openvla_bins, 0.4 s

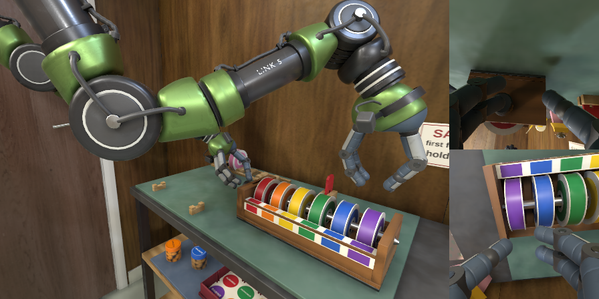R 253 48 375, 10 93 36, -70 -19 69, 22, tips 0 -21 146, 12 19 147, -12 19 147. L 47 81 623, 49 81 -33, 72 -16 67, 37, tips 0 27 145, 12 -27 147, -12 -27 147. Base. Camera 1155, 1 -97 -24

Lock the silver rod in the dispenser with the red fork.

138 121 196 125 128 129 28 128 131 127 128 126 127 128 126 127 72 99 151 128 128 128 76 128 128 128 128 128 128 128 128 128 128 128 128
